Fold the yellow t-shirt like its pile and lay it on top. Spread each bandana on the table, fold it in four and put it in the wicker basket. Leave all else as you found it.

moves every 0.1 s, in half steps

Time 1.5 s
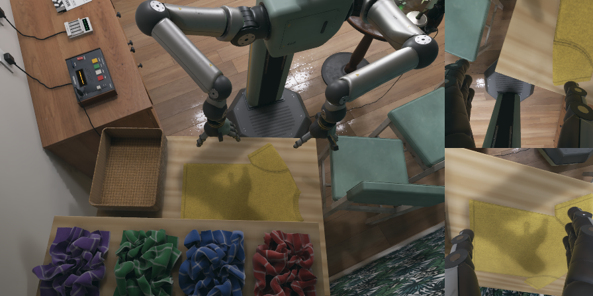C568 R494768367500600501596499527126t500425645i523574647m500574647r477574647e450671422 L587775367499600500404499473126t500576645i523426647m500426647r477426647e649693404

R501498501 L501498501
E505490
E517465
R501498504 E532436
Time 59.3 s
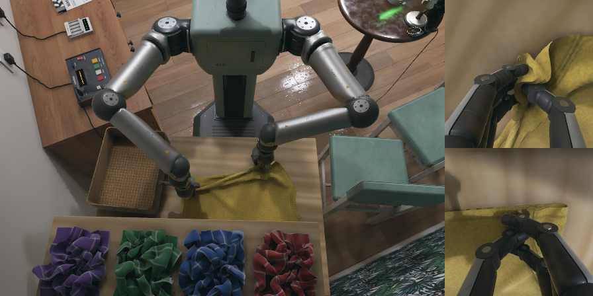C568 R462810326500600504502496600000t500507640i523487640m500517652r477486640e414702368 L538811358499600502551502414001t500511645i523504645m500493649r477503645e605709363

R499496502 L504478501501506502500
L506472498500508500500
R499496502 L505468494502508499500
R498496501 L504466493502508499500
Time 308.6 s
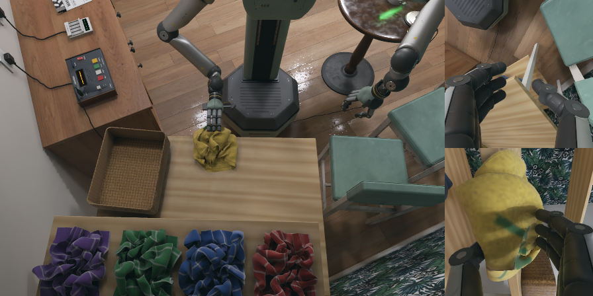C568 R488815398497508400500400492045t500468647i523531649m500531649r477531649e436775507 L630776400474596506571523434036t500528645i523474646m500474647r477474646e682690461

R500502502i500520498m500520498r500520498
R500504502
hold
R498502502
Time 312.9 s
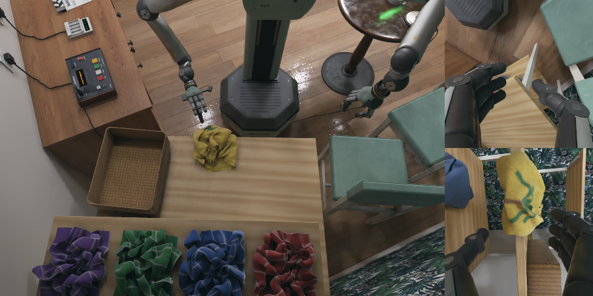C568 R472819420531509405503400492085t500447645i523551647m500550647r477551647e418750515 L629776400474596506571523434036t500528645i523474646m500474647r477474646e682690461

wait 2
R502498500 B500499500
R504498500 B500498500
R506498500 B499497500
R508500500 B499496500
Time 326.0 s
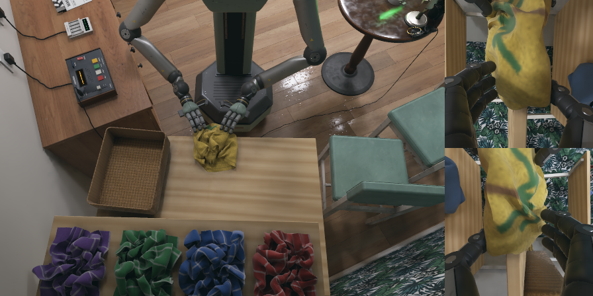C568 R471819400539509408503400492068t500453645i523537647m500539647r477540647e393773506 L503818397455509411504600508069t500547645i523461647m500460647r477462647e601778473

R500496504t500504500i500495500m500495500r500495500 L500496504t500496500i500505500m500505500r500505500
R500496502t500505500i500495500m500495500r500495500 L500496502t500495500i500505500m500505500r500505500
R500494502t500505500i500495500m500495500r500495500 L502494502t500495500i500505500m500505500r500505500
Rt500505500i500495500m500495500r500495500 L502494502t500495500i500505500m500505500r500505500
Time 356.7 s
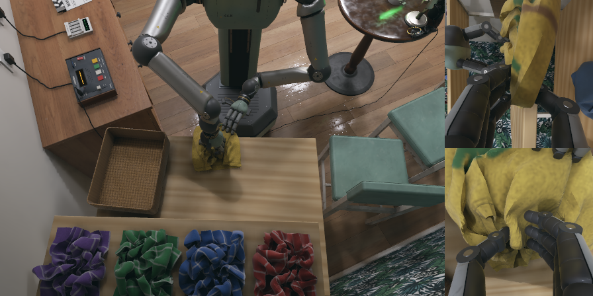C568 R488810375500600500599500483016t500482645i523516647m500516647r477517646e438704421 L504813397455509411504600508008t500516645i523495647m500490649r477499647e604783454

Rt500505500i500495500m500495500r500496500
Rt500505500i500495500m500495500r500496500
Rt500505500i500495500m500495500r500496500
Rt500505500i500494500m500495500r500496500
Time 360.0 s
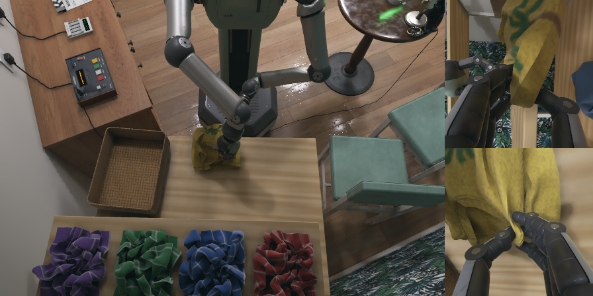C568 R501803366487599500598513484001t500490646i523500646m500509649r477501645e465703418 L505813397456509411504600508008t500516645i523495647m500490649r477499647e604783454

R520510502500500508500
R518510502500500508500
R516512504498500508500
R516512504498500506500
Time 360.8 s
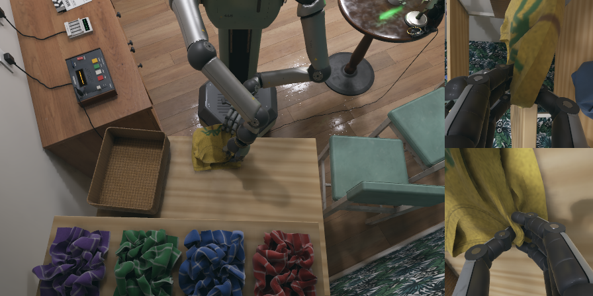C568 R508809366476597501596523483001t500490646i523499646m500509649r477501645e482711420 L505813397456509411504600508008t500516645i523495647m500490649r477499647e604783454

R506504502
hold
hold
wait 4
Lt500489495i500505497m500511495r500505497
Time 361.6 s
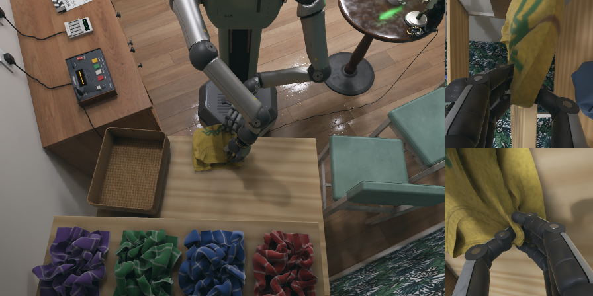C568 R509810366476597501596524483001t500490646i523499646m500509649r477501645e484712420 L505813397456509411504600508008t500516645i523495646m500490649r477499647e604783454

Lt500501499i500491501m500497499r500490501e502504508
Lt500518500i500474501m500484498r500470501
Lt500526500i500470501m500471498r500464500
Lt500528500i500475500m500471498
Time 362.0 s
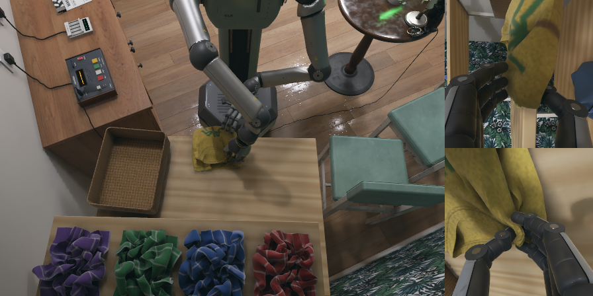C568 R509810366476597501596524483001t500491646i523498646m500509649r477500645e484712420 L505814397456509411504600508042t500531645i523472648m500472648r477472648e605784455

Lt500517500i500482499m500480499r500481499
Lt500508500m500492499
Lt500502500
L498500502
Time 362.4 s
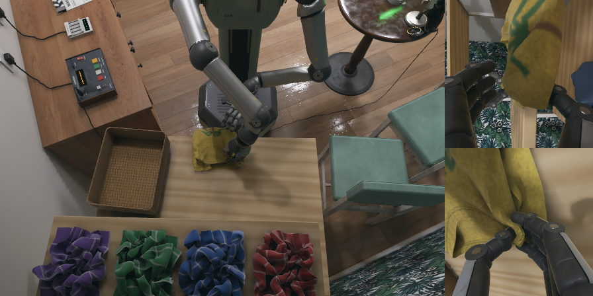C568 R509810366476597501596524483001t500491646i523498645m500509649r477500645e484712420 L505814397456509411504600508067t500543645i523460647m500458647r477460647e605784455

Le504506510
L498500502
L500500502e504506516
L500500500e504508518
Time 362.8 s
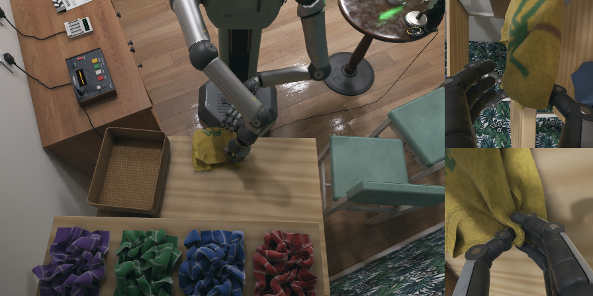C568 R509810366476597501596524483001t500491646i523498645m500509649r477500645e484712420 L505814397456509411504600508066t500543645i523459647m500459646r477459647e605785457

L500502502e504508514
Le502506510
L498500502
hold
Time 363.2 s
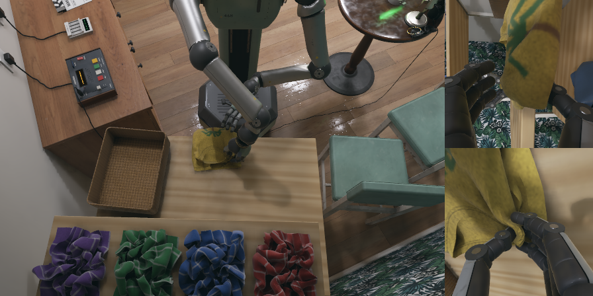C568 R509810366476597501596524483001t500491646i523498645m500509649r477500645e484712420 L505814397456509411504600508066t500543645i523459647m500459646r477459647e606787460

hold
L500500502
R498498500
R500498498 L500502502
R500500496
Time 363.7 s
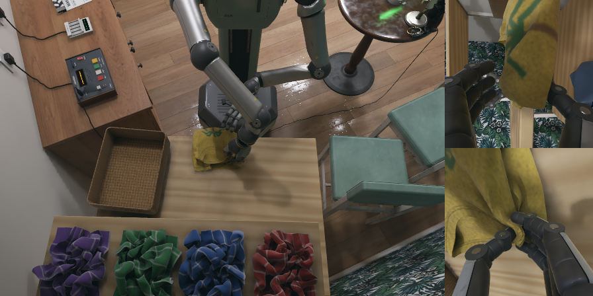C568 R509810366476597501596524483001t500491646i523498645m500509649r477500645e485712420 L505815397456509411504600508066t500543645i523459647m500459646r477459647e606787460

R500498496 L498500502
R500498498
R498498498 L498500502
R500498498
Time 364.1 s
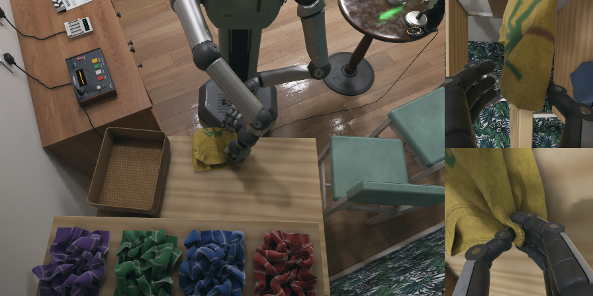C568 R510810364476597501596524483001t500491646i523498645m500509649r477500645e487713421 L505815397456509411504600508066t500543645i523459647m500459646r477459647e606787460

R500498496 L500500500
R500498498 L500500500
R500498498 L500502502
R500498498
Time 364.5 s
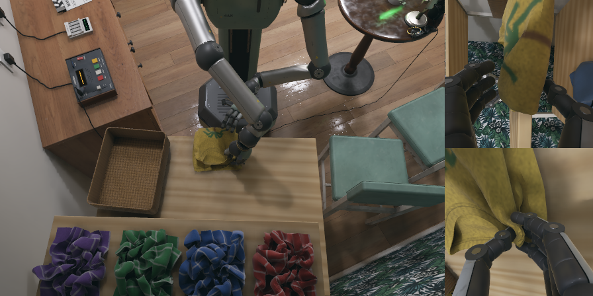C568 R510810363476597501596524483001t500491646i523498645m500509649r477500645e489714422 L505816397456509411504600508066t500543645i523459647m500459646r477459647e606787460

R498498498 L498500502
hold
hold
hold
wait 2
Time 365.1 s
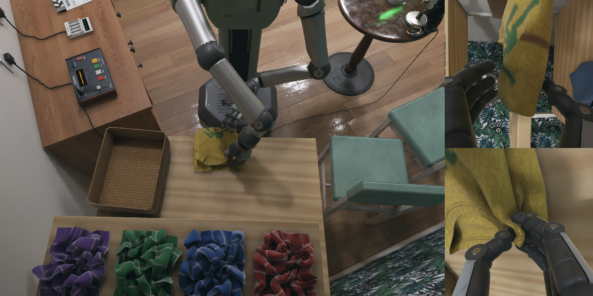C568 R510810363476597501596524483001t500491646i523498645m500509649r477500645e490715422 L505816397456509411504600508066t500543645i523459647m500459646r477459647e606787460

R496500506
hold
hold
hold
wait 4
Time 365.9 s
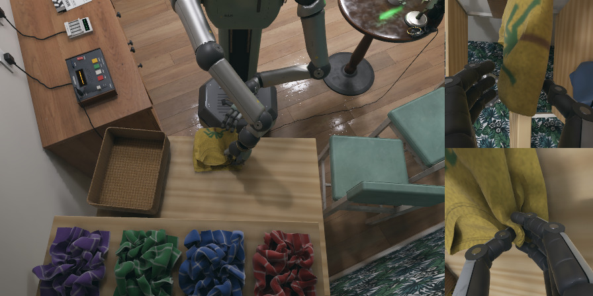C568 R510810363476597501596524483001t500491646i523498645m500509649r477501645e489715422 L505816397456509411504600508066t500543645i523459647m500459646r477459647e606787460

R500496502t500513494i500498499m500489495
R502496502500500498500t500505496i500506500m500496497r500506501
R504496504500500496500t500492499i500519502m500508498r500517502
R502496504t500483499i500524501m500514498r500521501
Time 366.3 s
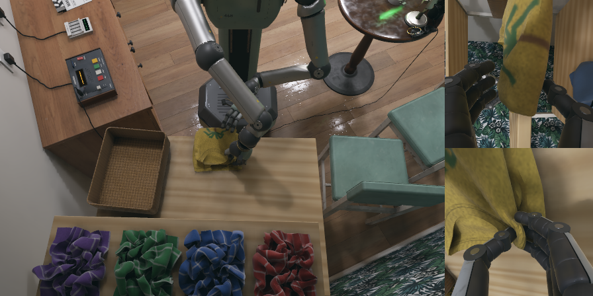C568 R511810363478598501596522483006t500489645i523507646m500512647r477509646e489714422 L505816397456509411504600508066t500543645i523459647m500459646r477459647e606787460

R502496504498500496500t500481500i500521501m500516499r500518501
R504496504t500486500i500514500m500511499r500512500
R504496504500500496500t500493500i500507500m500505500
R504496504500500496500t500498500
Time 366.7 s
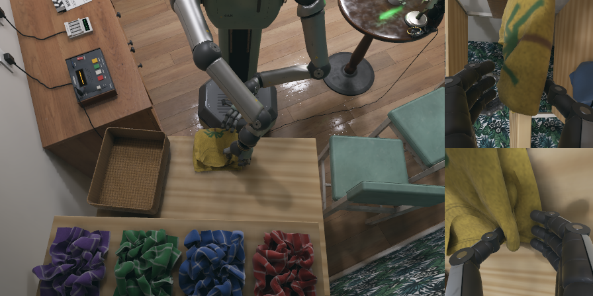C568 R512810363480598500597519483034t500473645i523525647m500525646r477524646e487713421 L505816397456509411504600508066t500543645i523459647m500459646r477459647e606787460

R502494502500500496500
R504494502500500496500
R504496502500500496500
R504496504500500496500
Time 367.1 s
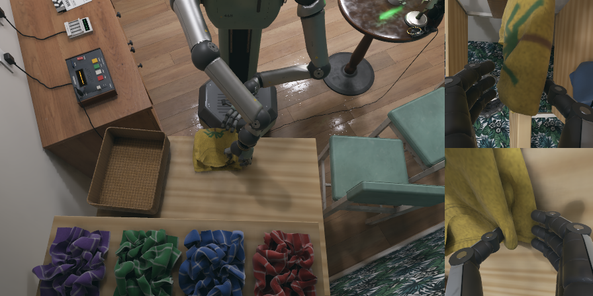C568 R513809363483599500597517483035t500473645i523525647m500525647r477524646e486713420 L505816397456509411504600508066t500543645i523459647m500459646r477459647e606787460

R506496504500500496500
R508498502500500496500
R514498502500500494500
R520498504500500492500
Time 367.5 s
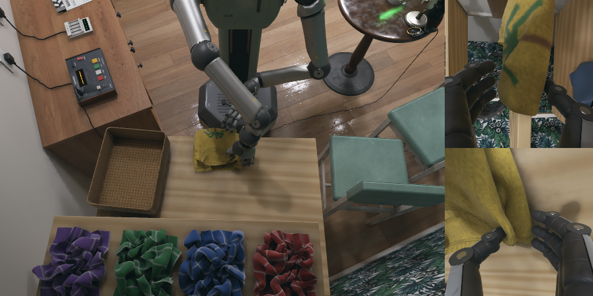C568 R516809363486599501598514483035t500473645i523525647m500525647r477524646e485712420 L505816397456509411504600508066t500543645i523459647m500459646r477459647e606787460

R518496504500500490500
R514494502500500488500
R510484502498500490500
R506474504
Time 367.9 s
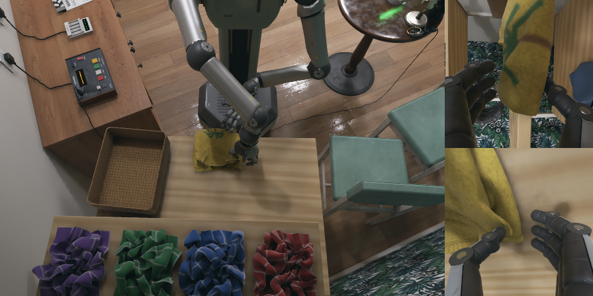C568 R520807363494600500598506483035t500473645i523525647m500525647r477525646e481711419 L505816397456509411504600508066t500543645i523459647m500459646r477459647e606787460

R504462504500500496500
R502458504
R498462504500502496500
R496470504498504496500
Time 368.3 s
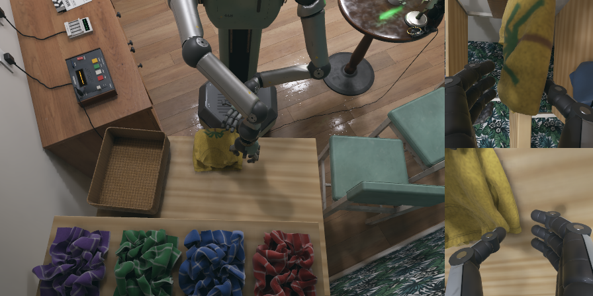C568 R521799363496600500598504482035t500473645i523525647m500525647r477525646e478706419 L505816397456509411504600508066t500543645i523459647m500459646r477459647e606787460

R492472504496506498500e478478498
R490472506496508498500e478470500
R488472508496510498500e476470500
R484474508496510498500
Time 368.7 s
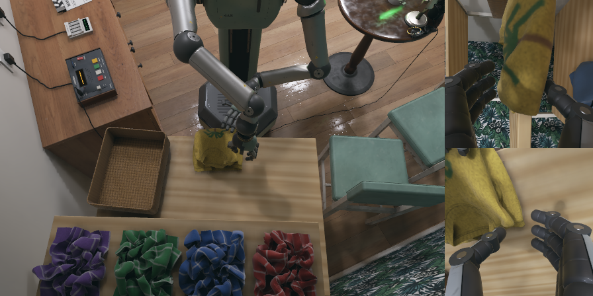C568 R518793363497600496597502475035t500473645i523525647m500525647r477525646e472700419 L505816397456509411504600508066t500543645i523459647m500459646r477459647e606787460

R480476508496508498500
R476478508496508498500
R474476508496510498500
R472478510496510498500e462476505
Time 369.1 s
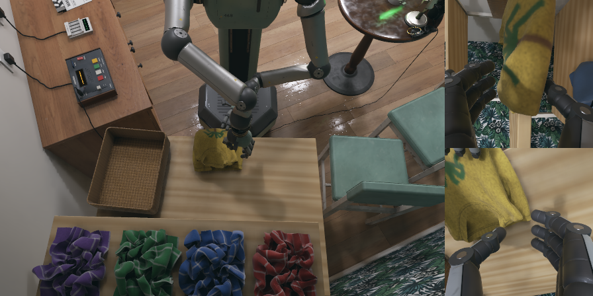C568 R513788365499600493595499469035t500473645i523525647m500525647r477525646e464696419 L505816397455509411504600508066t500543645i523459647m500459646r477459647e606787460

R468480511496508498500e464472507
R464480513496508498500e460476507
R462482513496508498500
R460484513496508498500
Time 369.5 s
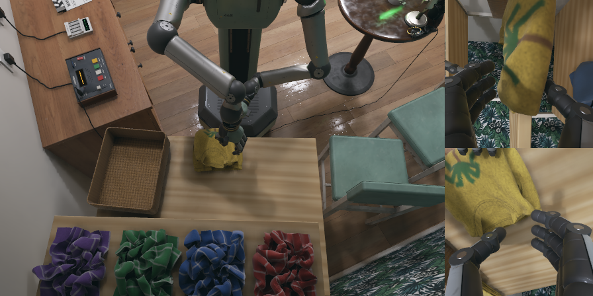C568 R507784366499600490593497464035t500473645i523525647m500525647r477525646e453690421 L505816397456509411504600508066t500543645i523459647m500459646r477459647e606787460

R458486513496510498500
R456486513496508498500
R460490513496506498500
R466494513498506500500
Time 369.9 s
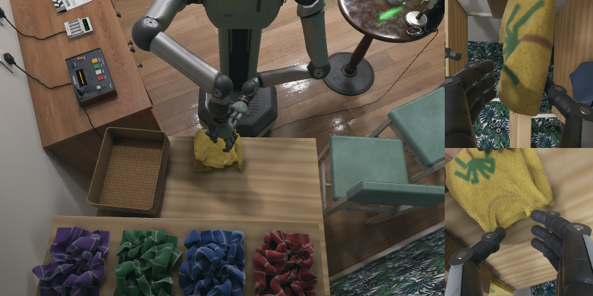C568 R496782369500599487590494458035t500473645i523525647m500525647r477525646e442688423 L504816397455509411504600508066t500543645i523459647m500459646r477459647e606787460

R474494508498506500500
R482496506
R490498504
hold
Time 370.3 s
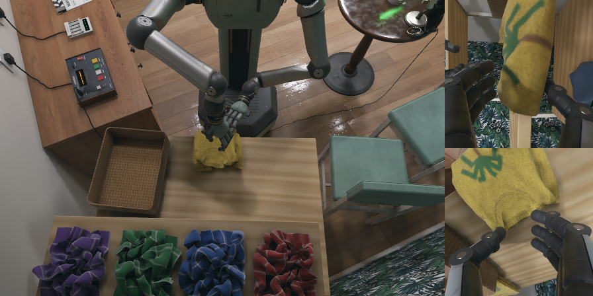C568 R493781370500599486590494456035t500473645i523525647m500525647r477525646e438688424 L504816397456509411504600508066t500543645i523459647m500459646r477459647e606787460

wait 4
R502498500
hold
R502498502
hold
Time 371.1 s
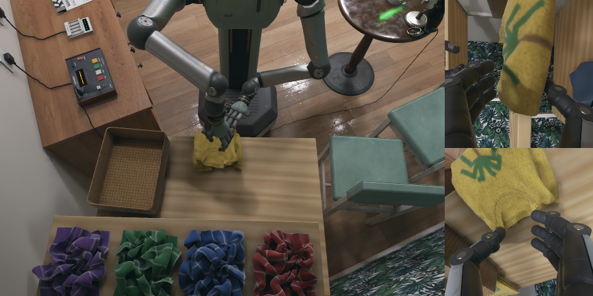C568 R493781369499599486590494456035t500473645i523525647m500525647r477525646e438688424 L504816397456509411504600508066t500543645i523459647m500459646r477459647e606787460

hold
R498496502498502498500t500498500i500502500m500502500r500503500
R496496504498504496500t500495500i500505500m500505500r500506500
R494496504496506494500t500491500i500509500m500509500r500509500
R494494502494506494500t500489500i500511500m500511500r500511500
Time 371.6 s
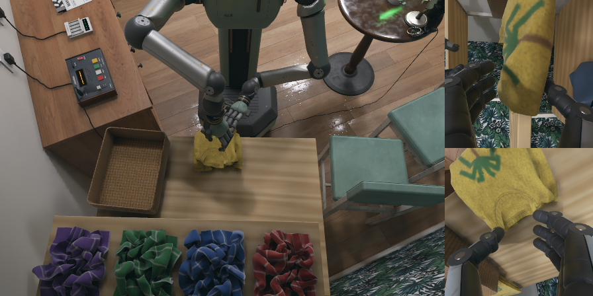C568 R493781370501599485588492454040t500471645i523528647m500528647r477528646e435688425 L504816397456509411504600508066t500543645i523459647m500459646r477459647e606787460

R494494504494506492500t500488500i500512500m500512500r500512500
R492494504492508490500t500487500i500512500m500512500r500512500
R490494506492510488500t500487500i500512500m500512500r500512500
R488492506492510486500t500487500i500512500m500512500r500512500
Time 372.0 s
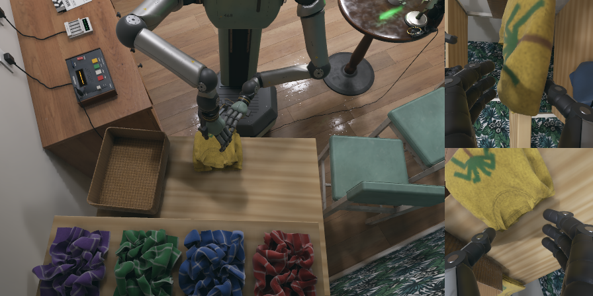C568 R491780370507597478584482449069t500456645i523543647m500543647r477543646e428689427 L504816397455509411504600508066t500543645i523459647m500459646r477459647e606787460

R486492508490512486500t500487500i500512500m500512500r500512500e454504521
R486492510488514486500t500488500i500512500m500512500r500512500
R486492510488514484500r500508500
R486494510488514484500
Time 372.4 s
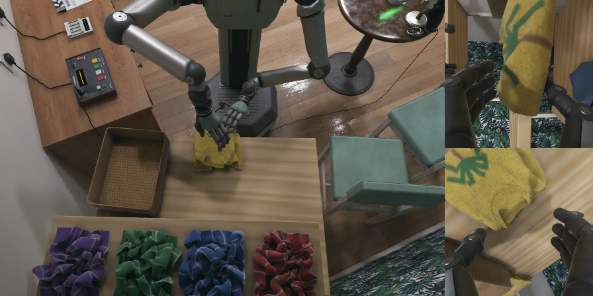C568 R488778371515594469576469443096t500443645i523557647m500557647r477556647e417691433 L504816397456509411504600508066t500543645i523459647m500459646r477459647e606787460

R486496510488514484500
R486494512488514484500
R486494514488514484500
R486496514488514482500
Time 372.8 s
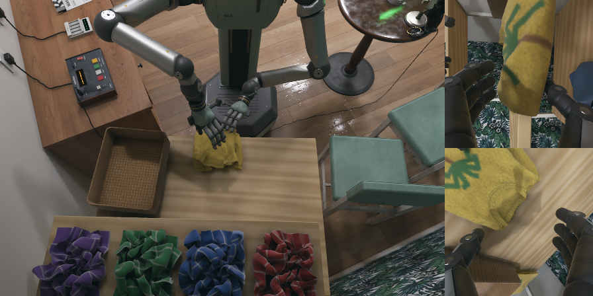C568 R485777373521589459566456439099t500441645i523558647m500558647r477558647e406695439 L504816397455509411504600508066t500543645i523459647m500459646r477459647e606787460

R486498512488514484500
R486498514488514484500
R486498516488514484500
R486496514488514484500
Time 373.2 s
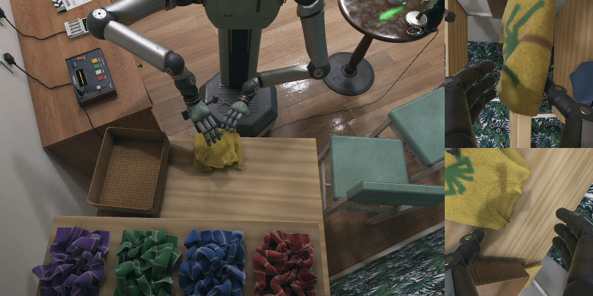C568 R481777376527581447551442437099t500441645i523558647m500558647r477558647e397700446 L504816397455509411504600508066t500543645i523459647m500459646r477459647e606787460

R488498514488514484500
R488500516488514484500
R486500518488514484500
R486498516486514484500
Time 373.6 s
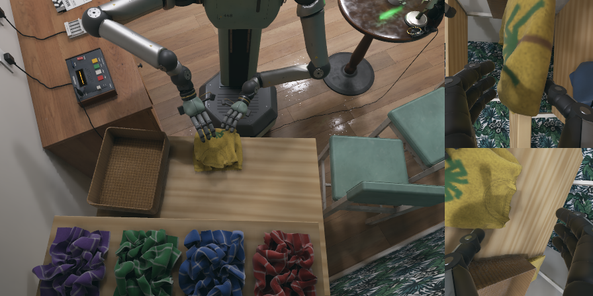C568 R478777378529572437537431438099t500441645i523558647m500558647r477558647e390706454 L504816397455509411504600508066t500543645i523459647m500459646r477459647e606787460

R488500516486512484500
R488502518486508484500
R486502518482502486500
R484500520480498488500
